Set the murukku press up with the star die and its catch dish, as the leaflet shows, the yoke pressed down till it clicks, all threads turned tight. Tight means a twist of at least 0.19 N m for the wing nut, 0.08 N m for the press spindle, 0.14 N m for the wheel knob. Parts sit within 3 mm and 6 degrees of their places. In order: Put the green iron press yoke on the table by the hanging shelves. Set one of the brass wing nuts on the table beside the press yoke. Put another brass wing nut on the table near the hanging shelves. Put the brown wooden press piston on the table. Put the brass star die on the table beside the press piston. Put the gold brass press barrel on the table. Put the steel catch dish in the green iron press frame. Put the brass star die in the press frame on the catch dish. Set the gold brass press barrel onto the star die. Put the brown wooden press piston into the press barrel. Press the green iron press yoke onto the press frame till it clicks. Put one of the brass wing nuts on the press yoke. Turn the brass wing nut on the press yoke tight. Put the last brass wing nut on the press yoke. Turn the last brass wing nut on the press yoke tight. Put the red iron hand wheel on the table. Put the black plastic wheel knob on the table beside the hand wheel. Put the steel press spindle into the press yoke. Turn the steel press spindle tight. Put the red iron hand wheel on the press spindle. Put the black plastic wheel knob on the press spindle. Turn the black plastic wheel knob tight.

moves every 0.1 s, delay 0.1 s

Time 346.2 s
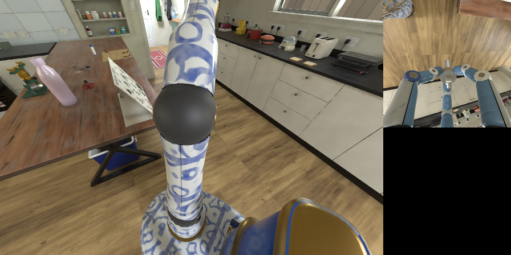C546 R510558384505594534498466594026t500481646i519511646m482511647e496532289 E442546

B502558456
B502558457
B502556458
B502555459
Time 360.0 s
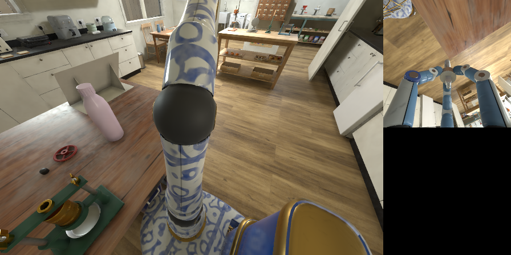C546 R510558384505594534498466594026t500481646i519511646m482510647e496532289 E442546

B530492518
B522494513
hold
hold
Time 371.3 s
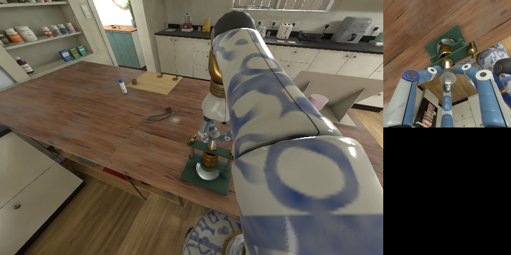C546 R517576316500600498513498401031t500478646i521512646m479512647e520535239 E520546

Ri500500499
Rt500498500i499500500m499501500
hold
Ri500500501m499501500
Rt500499500m499500500
Rm499500500
hold
R500500500500499500500
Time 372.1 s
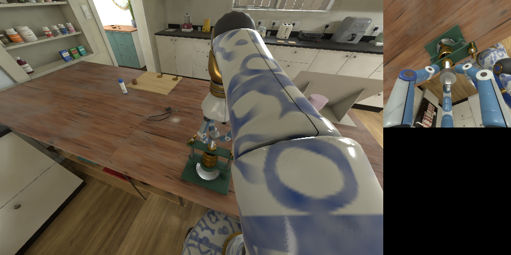C546 R517577316500600498513498401036t500474647i523513646m477513647e520535239 E520546

R500500500500493500500
R500500499500484500500
R500500499500467501500
R500499499500452501500
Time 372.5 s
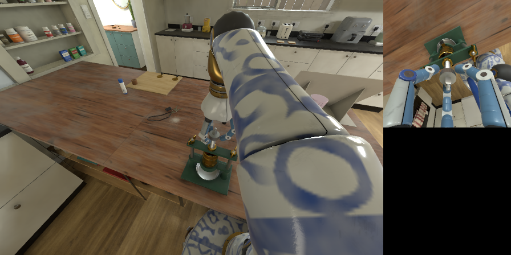C546 R517577316500600497530497405037t500474647i523513646m477513647e521535239 E520546

R500499499500445501500
R500500498501444501500
R501500498501444501500
R502499499501444500500
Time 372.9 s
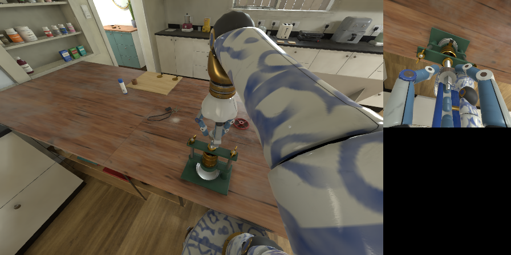C546 R517577315500600498589499454037t500474647i523513646m477513647e528533238 E520546

R501499500500443500500
R501499500500443501500
R501499500500442501500
R501499500501442501500
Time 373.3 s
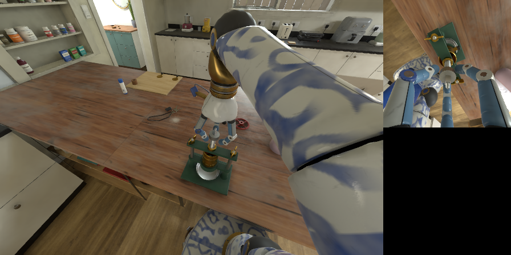C546 R518576315501600499590500544037t500474647i523513646m477513647e534532238 E520546

R501500500500443501500
R501500501500443501500
R500499501500443501500
R500499500500443500500
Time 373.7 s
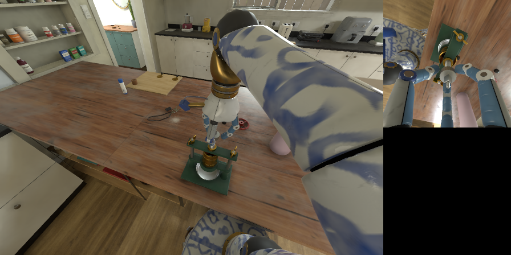C546 R518576315500600499528501596037t500474647i523513646m477513647e536532239 E520546

R500499500500443500500
R500500501500442500500
R500500500500443501500
R500500500500443501500
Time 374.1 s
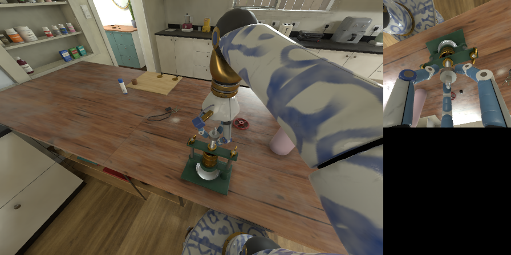C546 R518576316500600499457501590037t500474647i523513646m477513647e538532240 E520546

R500499500501443501500
R500499500501443500500
R500500500501443500500
R500500500500444500500
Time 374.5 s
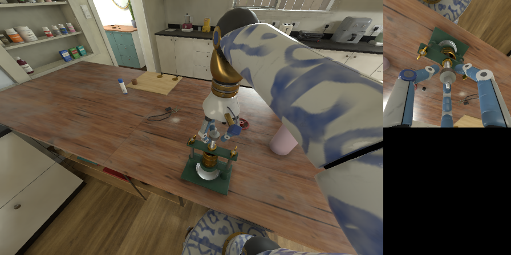C546 R518576315500600499404500529037t500474647i523513646m477513647e540531240 E520546

R501500500500443500500
R500500500501443500500
R500500500501443501500
R500499500500446501500t500503500i498499500m503499500
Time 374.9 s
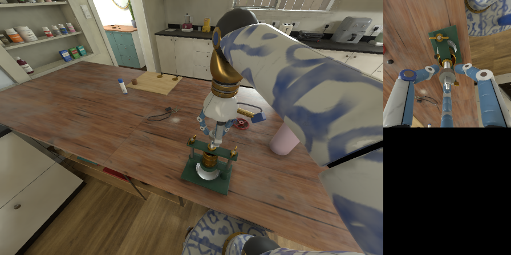C546 R518576316500600499419499441037t500474647i523513646m477513647e541531240 E520546

R500500500500457500500t500505500i496498500m505498500
R500500500501472500500t500505500m504497500
R500500499500486500500t500505500i496498500m500500499
R501500499500496500500t500499500i496498500m500501499
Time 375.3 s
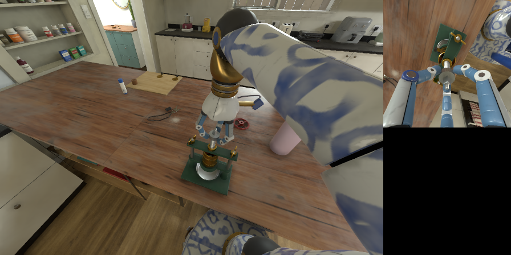C546 R518576316500600499453499412030t500478647i520511646m479511647e542531241 E520546

Rt500500499i496498500
Rt500505498i496498498m505497498
R500500500500502500500t500513495i489493494m514492494
R500500500500512500500t500518493i483490490m520488490
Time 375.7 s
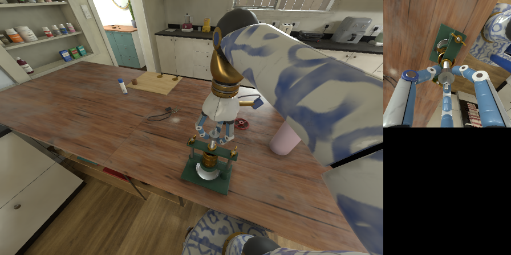C546 R518576316500600499453499412028t500479646i517510646m479512646e542531240 E520546

R500500500500525500500i483490490m519488490
R499500499499541500500t500516493i482490490m518487490
R499500499499553500500t500518492i480488488m520485488
R499500500499559499500t500520490i477487486m523484486
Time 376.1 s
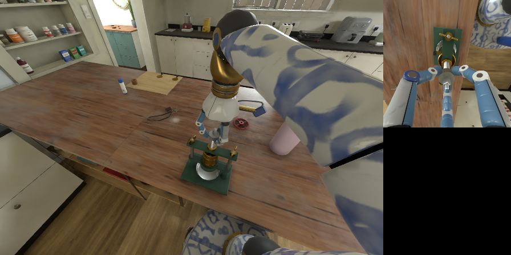C546 R518576315500600499420499440026t500480646i517510646m480512646e541531240 E520546

R499500500500560499500t500521489i476486484m525483484
R499500500500560500500e494501498
R500500501500560500500m524482485
R500500501499560500500
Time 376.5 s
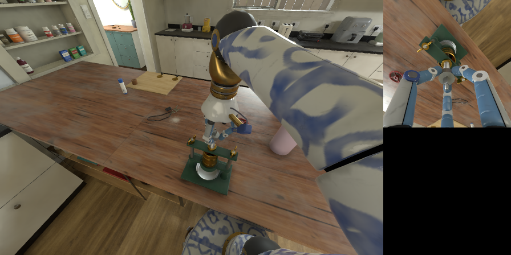C546 R517576315500600499402500522026t500480646i517510646m481512646e540531240 E520546

R500500501499560500500
R500500501499560500500
R501500501499560500500
R501500501499560500500
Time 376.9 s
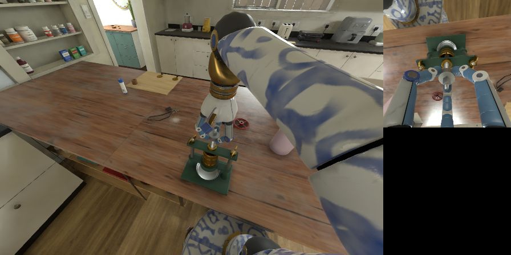C546 R517577316500600499454501589026t500480646i517510646m481512646e538532240 E520546

R501500501499560499500
R502500501500560499500i475486484m523482485
R502500501500560499500
R502500500500560500500e492501498
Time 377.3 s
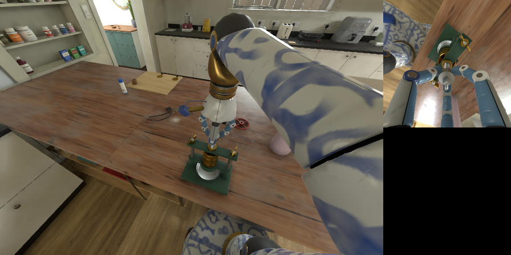C546 R517577316500600499538501593026t500479646i517509646m481511646e537532240 E520546

R502500500499560500500
R502500500499560500500
R502500499500560499500t500522489i475487484m522482485
R502500499500560499500
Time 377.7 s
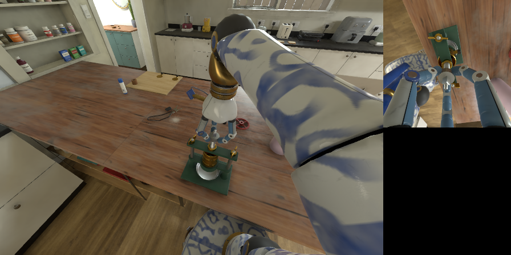C546 R517578316500600499598500520026t500479646i516509646m480511646e533532239 E520546

R502500499499560500500
R501500499499560500500e486502497
R501500498500558499500t500517492i482489489m518486490
R500500498500550499500t500506498i494496497m507495497
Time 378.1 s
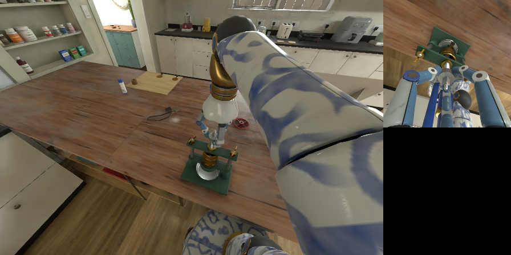C546 R518578316500600499579500439026t500479646i516510646m480510646e528533238 E520546

R500500499500539499500t500499500i501500500m500501500
R500500499499522500500t500499500i501501500m499501500
R500500500500508500500t500499500i501501500m499500500
R500500500t500498500i501501500m498500500
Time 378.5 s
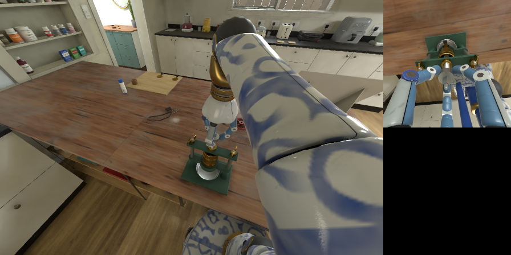C546 R518578316500600499552499414030t500477647i518510646m478512646e525534237 E520546

Ri502502500m497501500
Rt500498499
R500499500500495500500i502502500m500500499
R500499500500487500500t500499500i502501500m501500500
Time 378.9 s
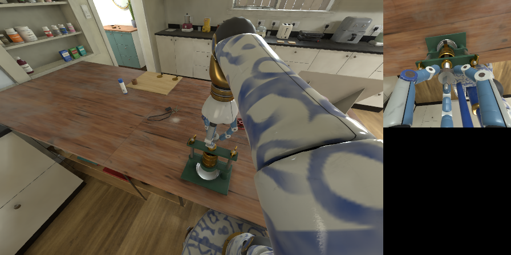C546 R518578316500600499552499415035t500475647i520512646m476513646e525534237 E520546

R500500500500470500500i502501500
R500500500500453500500
R500500500500443501500
R500499500500440501500i501500500
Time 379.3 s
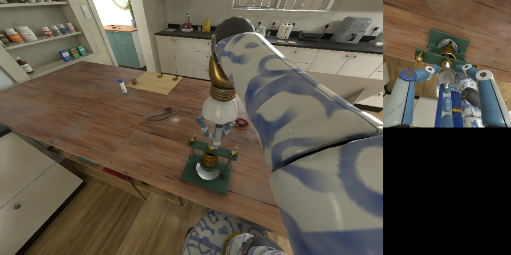C546 R517578316500600499587499451036t500474647i522513646m477513646e529533238 E520546

R500499500500440501500
R500500500501440500500
R500500500501440500500
R500500500500440501500
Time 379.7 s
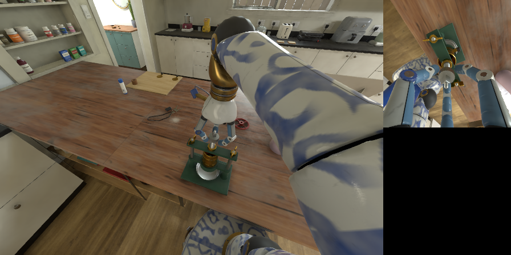C546 R517578316500600499594500535036t500474647i523513646m477513646e533532238 E520546

R500500500500440501500
R500500500500440501500
R500499499501440500500
R501500500501440500500
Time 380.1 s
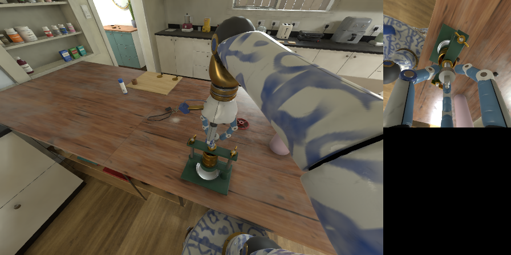C546 R517578316500600499533501594036t500474647i523513646m477513646e536532239 E520546

R500500500500440500500
R500500500500441500500
R500500500500441501500
R501500499500440501500
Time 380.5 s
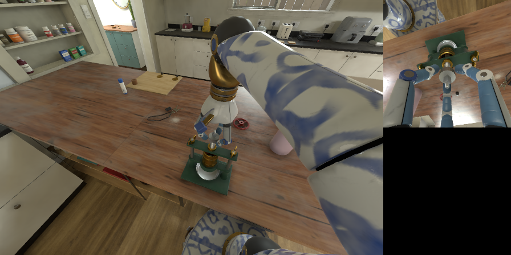C546 R517578316500600499450501586036t500474647i523513646m477513646e538532239 E520546

R500500500500439500500
R500499500501440500500
R500499500501441501500
R500500500501440501500
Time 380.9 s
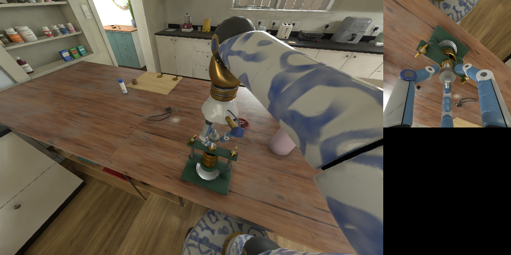C546 R517578316500600499401500516036t500474647i523513646m477513646e540531240 E520546

R500500500500440500500
R500500500500440500500
R500500500501440500500
R500500500501441501500t500502500i499500500m501500500
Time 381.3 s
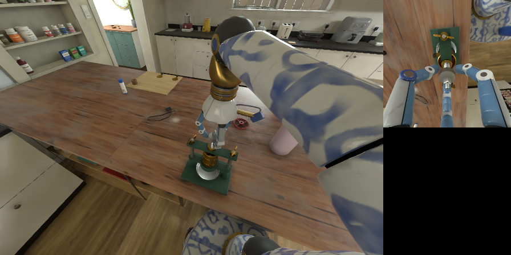C546 R517578316500600498424499435036t500474647i523513646m477513646e541531240 E520546

R500499500501453501500t500505500i496498500m504498500
R500499500500469500500t500505500
R501500500500484500500t500505500m504498500
R500500500500494500500t500501500i496498500m501500500
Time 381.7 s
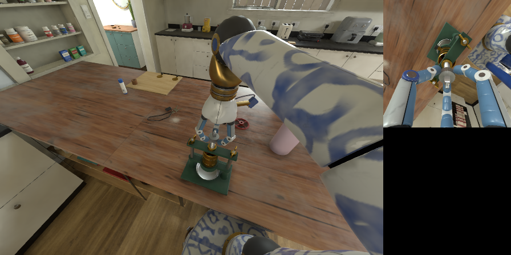C546 R517578316500600498474498404030t500478647i520512646m479512647e542531241 E520546

R500500499i496498500
Rt500504498i498498499m504498498
R500500500500501500500t500513495i489493494m514492494
R500500500500510500500t500518492i483490490m520489490
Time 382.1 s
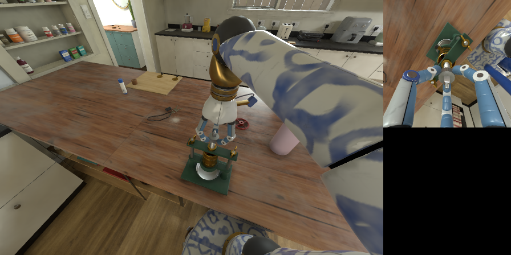C546 R517578316500600499476499403029t500478647i518510647m480511647e542531241 E520546

R500500500500522500500i482490490m520489489
R500500499500537500500
R500500499500550499500t500518491i480489488m521486488
R500500499499556499500t500520490i477488486m523485486
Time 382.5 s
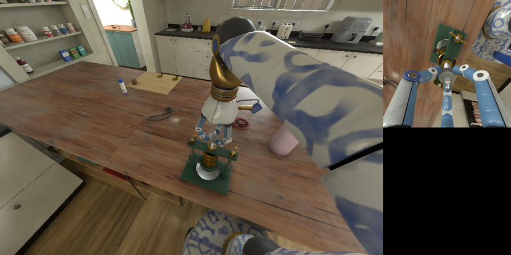C546 R517578316500600499440499420026t500480647i518510646m481512646e542531240 E520546

R500500499499558500500t500522489i475487485m525483484
R500500500499558500500e494501498
R500500500499557500500
R500500500499557499500
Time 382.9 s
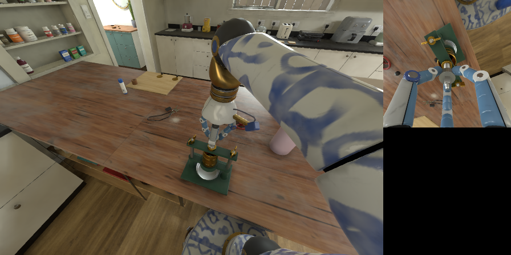C546 R518579316500600499400500501025t500480646i517510646m481511646e540532239 E520546

R500500500500557499500
R500500500500557500500
R500500500499558500500
R500500500499558500500
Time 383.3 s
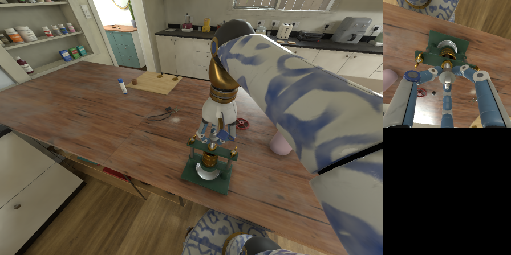C546 R517579315500600499426500567025t500480646i517510646m481512646e539532239 E520546

R500500500499558500500
R501500500500558500500
R501500500499558499500
R501500500499557499500
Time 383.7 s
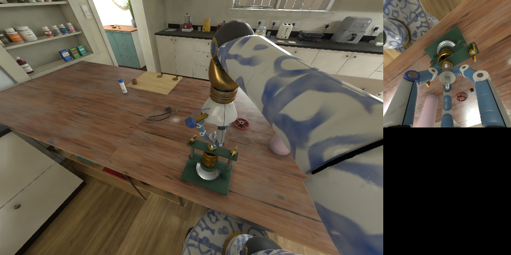C546 R517580316500600499510501599025t500480646i518510646m481512646e537532239 E520546

R501500500499558500500i475487484m524482484
R501500500500558500500
R501501500500558500500
R501500500500557499500e490501498
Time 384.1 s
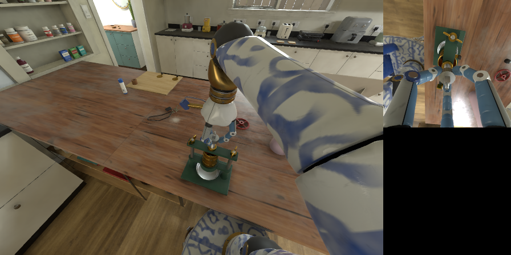C546 R517580316500600499574501567025t500480647i517510646m481511646e535532238 E520546

R501500500499558499500
R501501499499558500500
R501500499500557500500
R501500499500557499500
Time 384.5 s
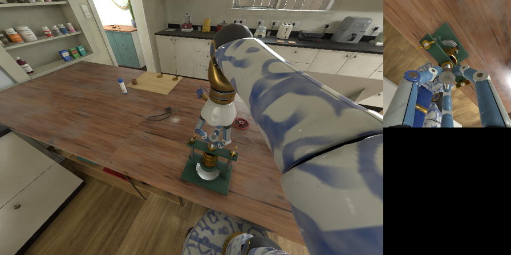C546 R517580316500600498599500490025t500480647i517510646m481511646e532532238 E520546

R501501499500557499500t500519491i478489488m521485487
R500500499500550500500t500508497i490495496m509493496
R500500499500541500500t500499500i501500500m500501500
R500500499500526500500t500499500i501500500m499500500
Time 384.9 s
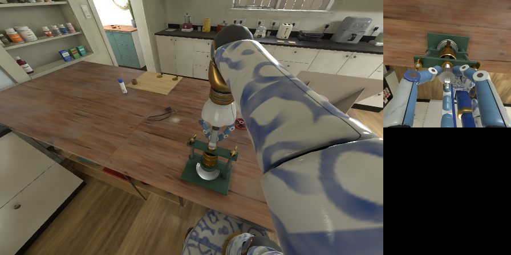C546 R517581316500600499565500424027t500479647i518510646m480511646e527533237 E520546

Rt500499500i501501500m499501500
Rt500499500i501502500m498500500
Rt500497499i502502499m497501499
Rt500497499i502502499
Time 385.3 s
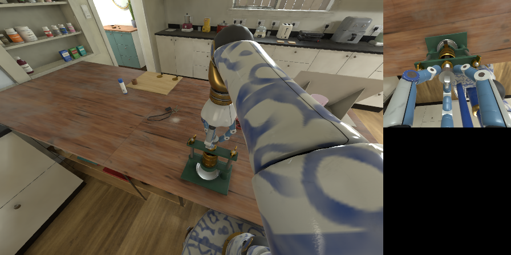C546 R517581316500600499552499415032t500477647i520511646m479512647e524534237 E520546

R500500500500496500500m499500500
R500500500500489500500i501501501m500500501
R500500500500474500500t500499500
R500500500500456500500
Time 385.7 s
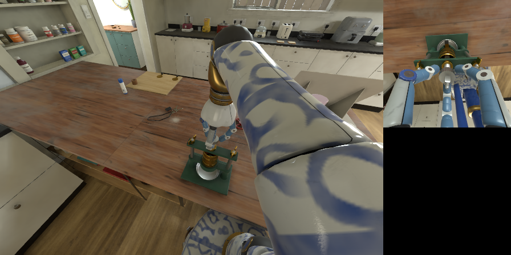C546 R517581316500600499567499426036t500474646i522513646m477513647e526534237 E520546

R501500500500444500500
R500499500500440501500
R500499500500440501500
R500500500500440501500i501500500
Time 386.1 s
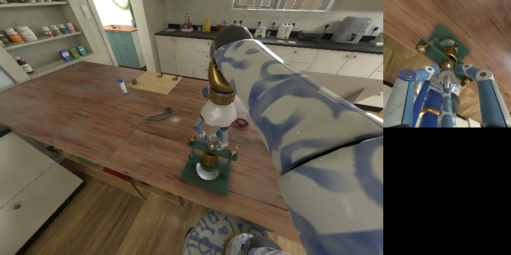C546 R517581316500600499599500490036t500473646i522513647m477513647e531533238 E520546

R500500500501440500500
R500500499501440500500
R501500499500440501500
R501500500500440501500
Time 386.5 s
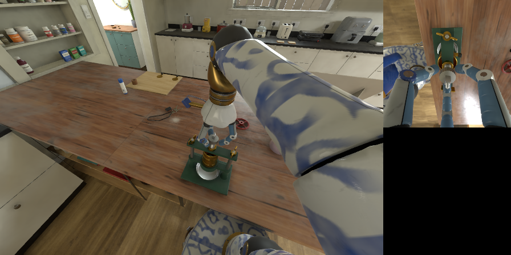C546 R517581316500600499572500569037t500473646i523513647m477513647e535532238 E520546

R501500501500440501500
R500500500501440500500
R500500500501440500500
R500499499500440500500
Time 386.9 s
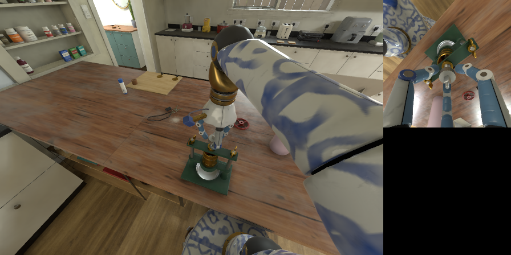C546 R517581316500600499493501600037t500473646i523513647m477513647e537532238 E520546

R500499500500440500500
R500500500500440501500
R500500500500439501500
R500500500501440500500
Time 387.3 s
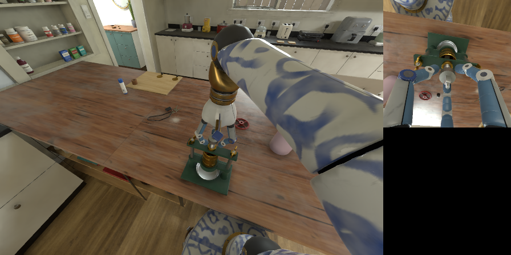C546 R517581315500600498419501558037t500473646i523513647m477513647e539532239 E520546

R500500500501440500500
R500500500501440500500
R501500500500440500500
R500500500500439500500
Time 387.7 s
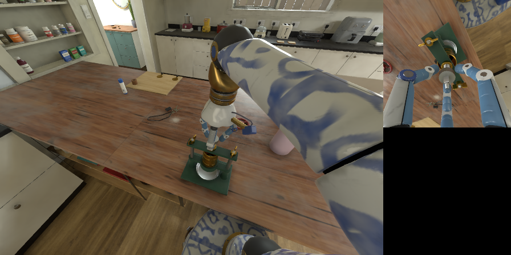C546 R517581316500600499403500476037t500473646i523513647m477513647e541531239 E520546

R500499500500439501500
R500499500501440501500i499500500m501500500
R500500500501450501500t500504500i495498500m505497500
R500500500501465500500
